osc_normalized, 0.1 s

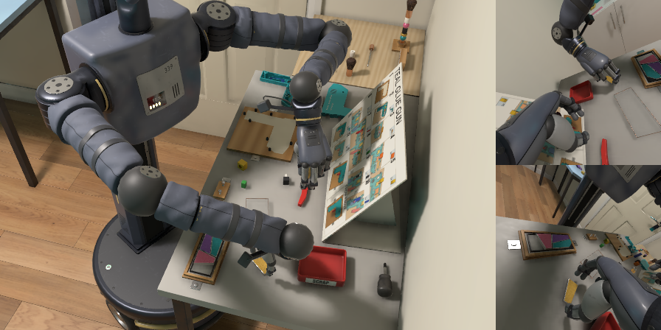R 528 -62 34, 0 0 -100, -94 34 0, 56, tips 15 12 124, 24 83 126, 6 83 125, -10 40 65, -22 39 59. L 480 129 133, 0 0 -100, -82 57 0, 29, tips 15 -25 125, 23 -68 126, 6 -69 126, -10 -40 66, -21 -39 60. Base. Camera 1003 -591 1099, -49 49 -72, 71 71 0

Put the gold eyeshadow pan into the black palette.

[0.001, -0.001, -0.031, 0.000, 0.000, 0.000, -0.19, 0.000, 0.000, 0.000, 0.000, 0.000, 0.000, 0.000, 0.000, 0.000, 0.000, 0.000, 0.000, 0.000, 0.000, 0.000, 0.000, 0.000, 0.000, 0.000, 0.000, 0.000, 0.40, 0.000, 0.000, 0.000, 0.000, 0.000, 0.000, 0.000, 0.000, 0.000, 0.000, 0.000, 0.000, 0.000, 0.000, 0.000, 0.000, 0.000, 0.000]
